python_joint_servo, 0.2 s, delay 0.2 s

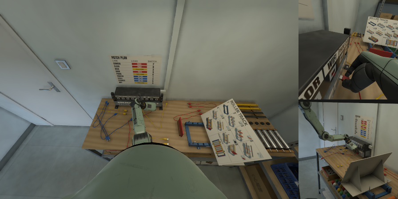R joints -14 26 59 -46 -77 124, 721 3 73, 45 -4 -89, -6 -100 2, 4, tips 21 38 149, 22 67 151, 8 54 76, -14 51 68. Torso joints 824. Base. Head 2 51. Camera 106 3 948, 63 3 -78, 4 -100 0
arm.servo_j([-0.253, 0.447, 1.024, -0.794, -1.348, 2.171])
arm.gripper.move(0.004)
arm.move_thumb(0.021, 0.038, 0.149)
arm.move_index(0.022, 0.067, 0.151)
arm.move_middle(0.008, 0.054, 0.076)
arm.move_ring(-0.014, 0.051, 0.068)
torso.move(0.824)
base.move(0.000, 0.000, 0.000)
head.move(0.042, 0.890)

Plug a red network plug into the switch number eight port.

arm.servo_j([-0.254, 0.478, 0.973, -0.798, -1.347, 2.199])
arm.gripper.move(0.000)
arm.move_thumb(0.024, 0.062, 0.141)
arm.move_index(0.026, 0.043, 0.141)
